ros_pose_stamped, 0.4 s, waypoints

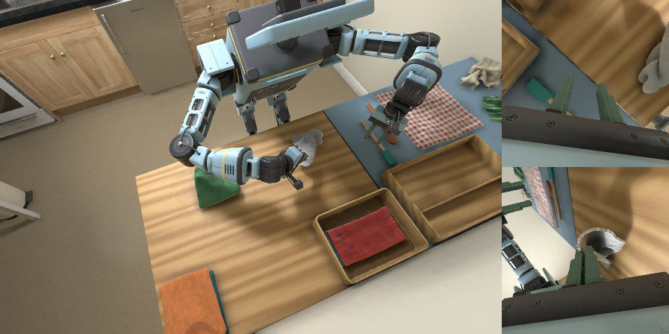R 486 -63 928, -25 78 -57, 18 -54 -82, 2. L 522 205 941, 8 -24 -97, -85 -52 6, 37. Base. Camera 847 -376 1704, -45 13 -88, 36 93 -5
right_pose: {position: {x: 0.4864, y: -0.0630, z: 0.9283}, orientation: {x: -0.874, y: -0.138, z: 0.071, w: 0.460}}
right_gripper: {position: 0.0024}
left_pose: {position: {x: 0.5222, y: 0.2054, z: 0.9410}, orientation: {x: 0.866, y: -0.484, z: 0.093, w: 0.086}}
left_gripper: {position: 0.0369}
base: {forward: 0.0000, left: 0.0000, turn_left: 0.000}

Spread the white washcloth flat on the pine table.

right_pose: {position: {x: 0.5375, y: -0.0891, z: 0.9295}, orientation: {x: -0.880, y: -0.148, z: 0.053, w: 0.448}}
right_gripper: {position: 0.0000}
left_pose: {position: {x: 0.5224, y: 0.2053, z: 0.9412}, orientation: {x: 0.866, y: -0.484, z: 0.093, w: 0.086}}
base: {forward: -0.0001, left: -0.0001, turn_left: 0.000}
